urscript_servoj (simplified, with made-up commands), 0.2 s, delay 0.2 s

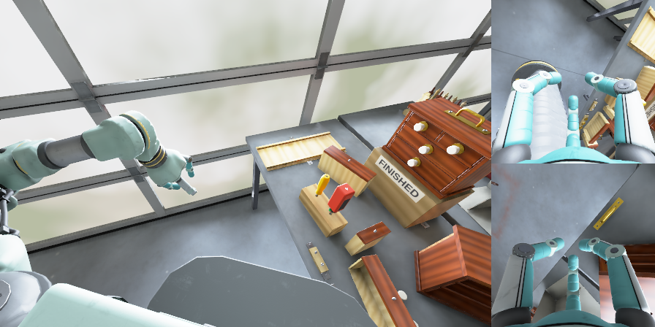R joints 85 89 -103 66 117 -109 -25, 224 -753 1002, -35 -13 -93, 73 58 -35, 25, tips 0 -25 146, 16 9 145, -16 9 145. L joints 60 66 -60 136 104 -103 -88, 404 268 1050, 28 -14 -95, 95 -8 29, 43, tips 0 30 147, 26 -15 147, -26 -15 147. Torso joints 479. Base. Head 13 47. Camera 102 17 1515, 66 16 -73, 23 -97 0
right: servoj([1.4873, 1.5621, -1.7920, 1.1461, 2.0433, -1.9005, -0.4307])
right: rq_move(210)
right: set_thumb([0.000, -0.025, 0.146])
right: set_index([0.016, 0.009, 0.145])
right: set_middle([-0.016, 0.009, 0.145])
left: servoj([1.0406, 1.1552, -1.0398, 2.3691, 1.8172, -1.8041, -1.5386])
left: rq_move(177)
left: set_thumb([0.000, 0.030, 0.147])
left: set_index([0.026, -0.015, 0.147])
left: set_middle([-0.026, -0.015, 0.147])
set_torso([0.479])
set_base([0.000, 0.000, 0.0000])
set_head([0.2332, 0.8204])

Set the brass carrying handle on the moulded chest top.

right: servoj([1.4086, 1.5908, -1.8461, 1.1159, 2.1320, -1.7625, -0.4914])
right: rq_move(201)
right: set_thumb([0.000, -0.023, 0.147])
right: set_index([0.020, 0.011, 0.147])
right: set_middle([-0.020, 0.011, 0.147])
left: rq_move(178)
left: set_thumb([0.000, 0.029, 0.146])
left: set_middle([-0.026, -0.015, 0.146])
set_base([0.000, 0.000, -0.0001])
